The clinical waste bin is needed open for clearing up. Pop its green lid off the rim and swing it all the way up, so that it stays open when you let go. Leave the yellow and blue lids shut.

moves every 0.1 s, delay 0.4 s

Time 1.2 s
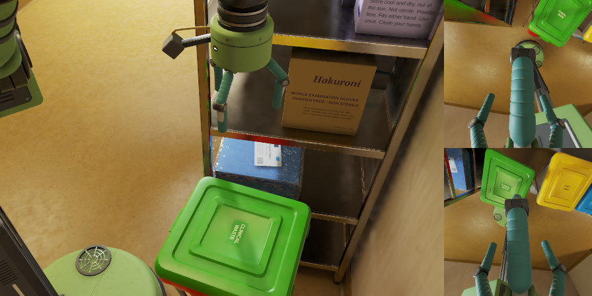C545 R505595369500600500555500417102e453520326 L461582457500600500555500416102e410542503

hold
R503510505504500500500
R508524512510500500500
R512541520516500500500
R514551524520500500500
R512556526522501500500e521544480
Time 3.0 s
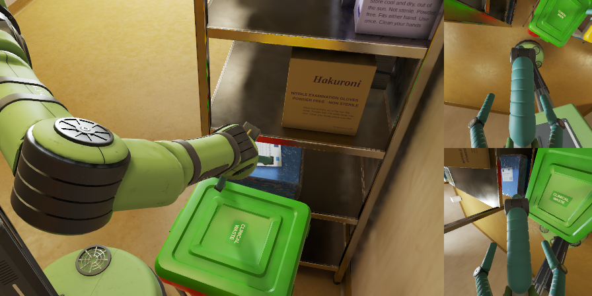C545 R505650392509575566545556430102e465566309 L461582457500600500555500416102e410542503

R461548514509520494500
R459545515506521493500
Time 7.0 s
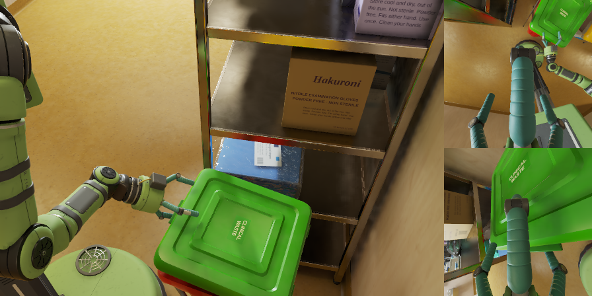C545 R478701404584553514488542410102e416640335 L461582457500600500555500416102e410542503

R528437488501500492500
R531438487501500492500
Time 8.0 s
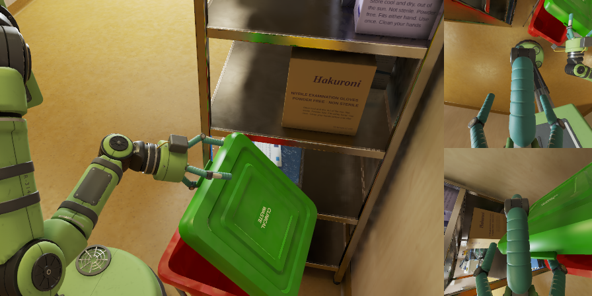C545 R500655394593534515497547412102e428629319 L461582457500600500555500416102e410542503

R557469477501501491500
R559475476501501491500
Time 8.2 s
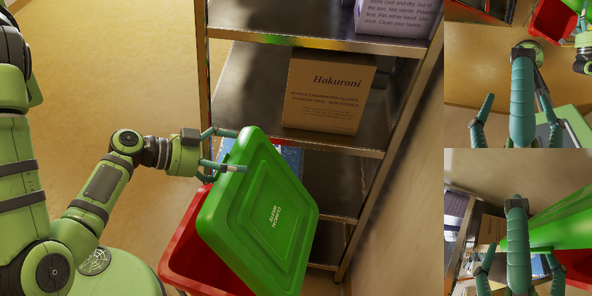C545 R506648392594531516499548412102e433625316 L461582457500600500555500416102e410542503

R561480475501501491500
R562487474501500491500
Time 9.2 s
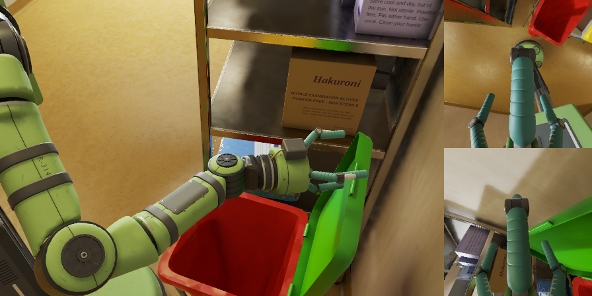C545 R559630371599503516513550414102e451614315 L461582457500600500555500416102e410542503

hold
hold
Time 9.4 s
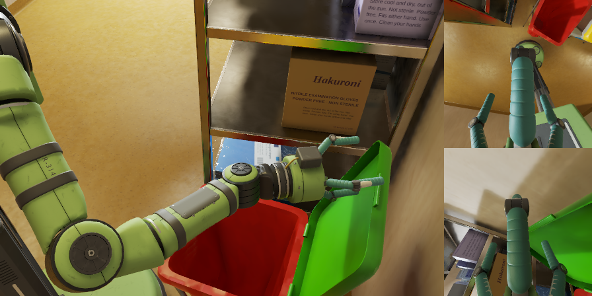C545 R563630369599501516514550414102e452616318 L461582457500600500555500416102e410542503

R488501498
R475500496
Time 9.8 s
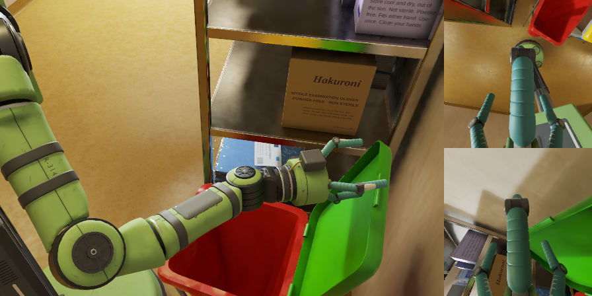C545 R565631368599500516514550414102e453618319 L461582457500600500555500416102e410542503

R441499491e459490474
R444499491
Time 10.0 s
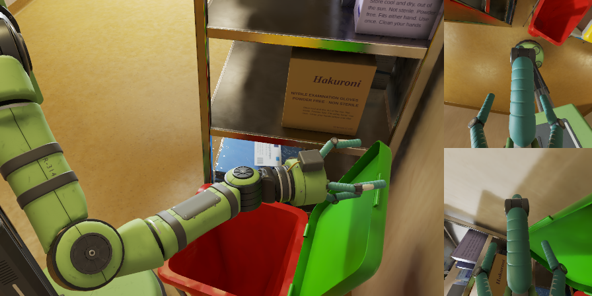C545 R563632368599500516514550414102e452618319 L461582457500600500555500416102e410542503

R462500494
R481500497
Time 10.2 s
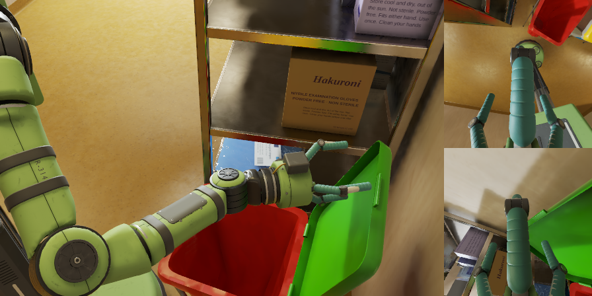C545 R555632367599500516514550414102e448616315 L461583457500600500555500416102e410542503

hold
hold
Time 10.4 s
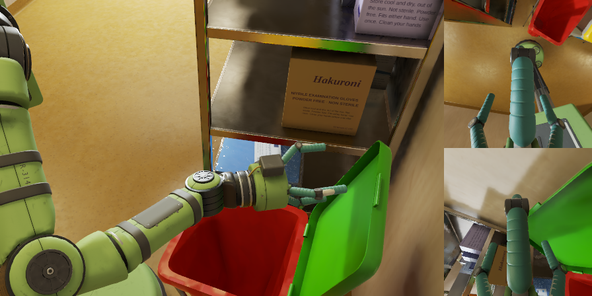C545 R545632365599500516514550414102e442614310 L461582457500600500555500416102e410542503

hold
hold
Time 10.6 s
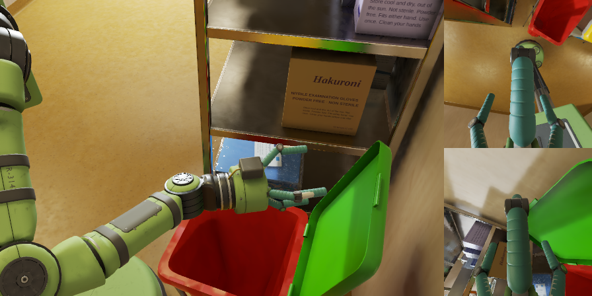C545 R538631364599500516514550414102e436613307 L460582457500600500555500416102e410541503

hold
hold
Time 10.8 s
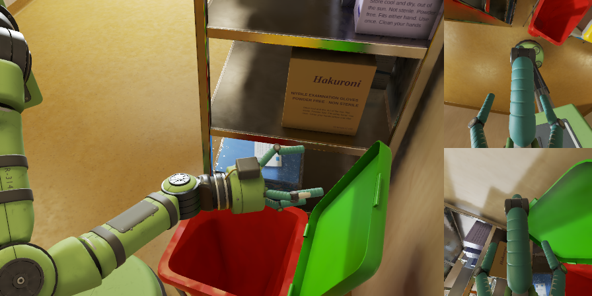C545 R538631364599500516514550414102e434613306 L461582457500600500555500416102e410541503

hold
hold
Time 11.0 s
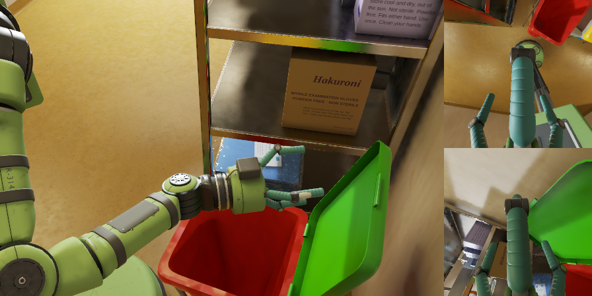C545 R538632364599500516514550414102e434613306 L461582457500600500555500416102e410541503

hold
hold
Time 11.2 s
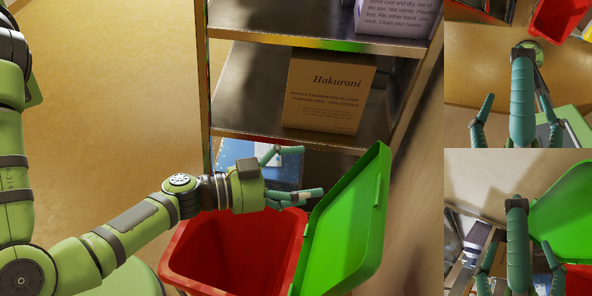C545 R537631364599500516514550414102e434613306 L461582457500600500555500416102e410541503

hold
hold
hold
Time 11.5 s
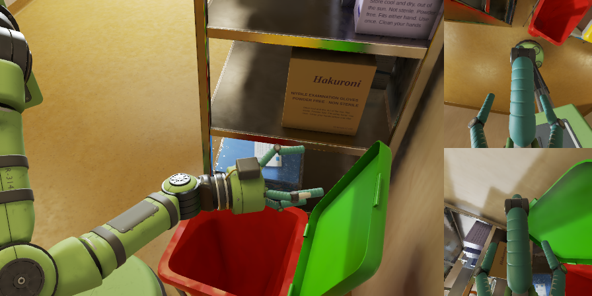C545 R538632364599500516514550414102e434613306 L461582457500600500555500416102e410541503

hold
hold
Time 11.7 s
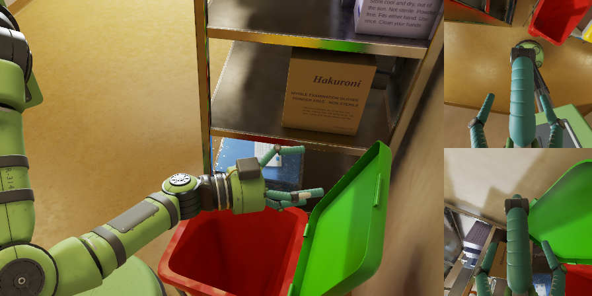C545 R538632364599500516514550414102e434613306 L461582457500600500555500416102e410541503

hold
hold
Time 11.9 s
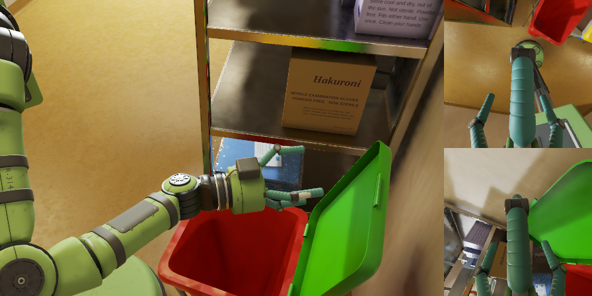C545 R538632364599500516514550414102e434613306 L461582457500600500555500416102e410541503

hold
hold
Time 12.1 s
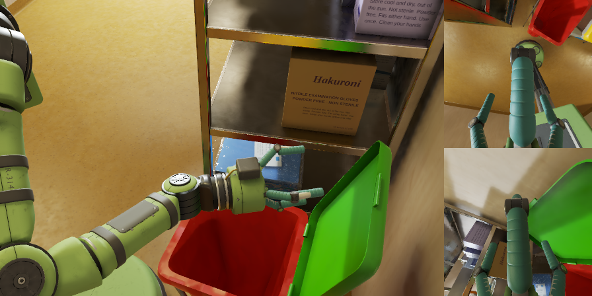C545 R538632364599500516514550414102e434613306 L461582457500600500555500416102e410541503

done
